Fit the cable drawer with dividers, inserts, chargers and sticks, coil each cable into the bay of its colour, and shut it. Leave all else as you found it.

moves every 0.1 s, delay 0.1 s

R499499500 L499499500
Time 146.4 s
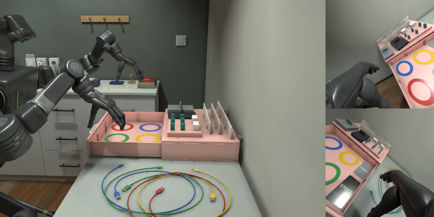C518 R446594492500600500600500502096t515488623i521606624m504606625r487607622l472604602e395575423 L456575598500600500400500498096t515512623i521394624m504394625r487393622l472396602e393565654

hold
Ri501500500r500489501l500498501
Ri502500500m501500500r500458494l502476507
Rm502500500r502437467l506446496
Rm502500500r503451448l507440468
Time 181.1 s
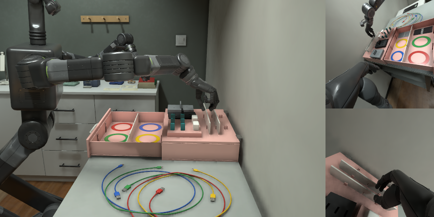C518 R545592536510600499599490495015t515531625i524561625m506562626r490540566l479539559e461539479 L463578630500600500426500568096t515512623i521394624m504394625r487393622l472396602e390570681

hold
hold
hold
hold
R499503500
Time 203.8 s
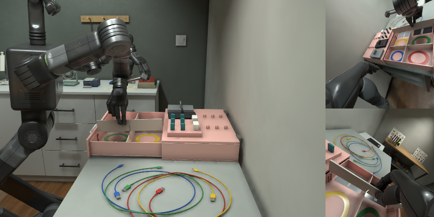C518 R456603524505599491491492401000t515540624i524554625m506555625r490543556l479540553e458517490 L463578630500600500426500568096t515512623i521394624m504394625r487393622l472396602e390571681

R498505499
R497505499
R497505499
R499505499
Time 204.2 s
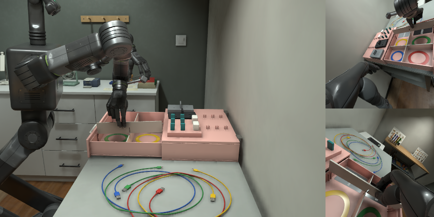C518 R456605524505599491491491401000t515540624i524554625m506555625r490543556l479540553e458518491 L463578630500600500426500568096t515512623i521394624m504394625r487393622l472396602e390571681

R499504499
hold
hold
hold
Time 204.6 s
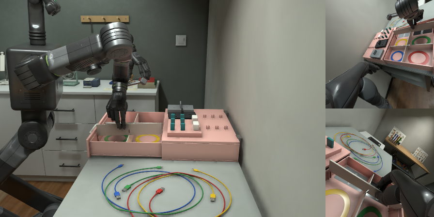C518 R456607524505599491491491401000t515540624i524554625m506555625r490543556l479540553e459519492 L463578630500600500426500568096t515512623i521394624m504394625r487393622l472396602e390571681

R500499499
R500502499500500501500
R501504499
R500505499500500502500
R500505499
R500506499500500501500
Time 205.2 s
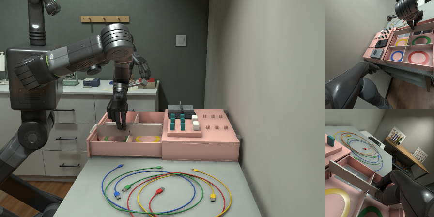C518 R456609524504600491491491401000t515540624i524554625m506555625r490543556l479540553e459521492 L463578630500600500426500568096t515512623i521394624m504394625r487393622l472396602e390571681

R500506499500500501500
R500505499500500501500
R500505499500500501500
R500505499
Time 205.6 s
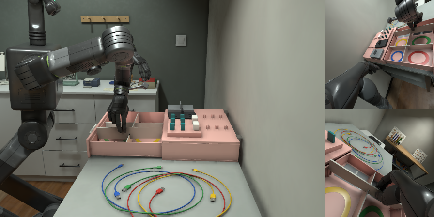C518 R456611524502600491491491401000t515540624i524554625m506555625r490543556l479540553e460523492 L463578630500600500426500568096t515512623i521394624m504394625r487393622l472396602e390571681

R499505499
R499505499
R500506499
R500506499
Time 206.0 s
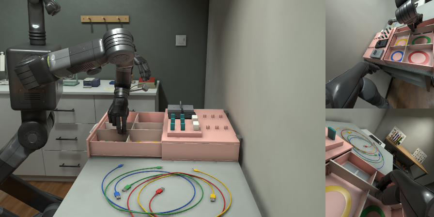C518 R456614524501600491491491401000t515540624i524554625m506555625r490543556l479540553e461524493 L463578630500600500426500568096t515512623i521394624m504394625r487393622l472396602e390571681

R499506499
R499505499
R500505499
R500505499
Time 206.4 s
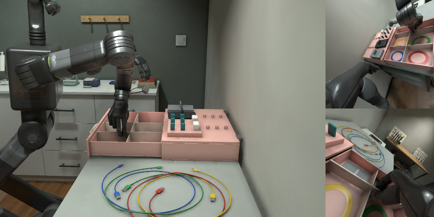C518 R456616524501600491491491401000t515540624i524554625m506555625r490543556l479540553e461526494 L463578630500600500426500568096t515512623i521394624m504394625r487393622l472396602e390571681

R499506499
R499505499
hold
hold
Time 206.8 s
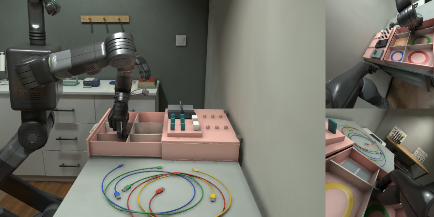C518 R456619524501600490491491401000t515540624i524554625m506555625r490543556l479540553e462528494 L463578630500600500426500568096t515512623i521394624m504394625r487393622l472396602e390571681

Rt502515494l500499501
R500499499t501507498i499496499m500497499
R500498499t500499500i500501500m500501500l500501500
Rl500501500
Rt500499500i500502500m500502500
Rt500499500i500502500m500502500l501500500
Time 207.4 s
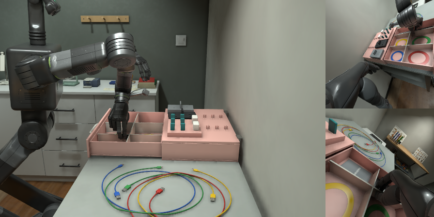C518 R456619524501600491491491401003t515538625i524555626m506556625r490543556l478540553e462528494 L463578630500600500426500568096t515512623i521394624m504394625r487393622l472396602e390571681

Rt500497500i500503500m500503500
Rt500493500i500507500m500506500r500499502l501500502
Rr500498506
Rm500503500r500499504l500499505
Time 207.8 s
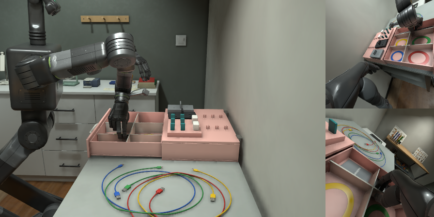C518 R456618524501600491491491401012t515533625i524561626m506561625r490542557l479540554e462528494 L463578630500600500426500568096t515512623i521394624m504394625r487393622l472396602e390571681

hold
R499497499r500498504l500500504
R499493499l501500502
R499485499
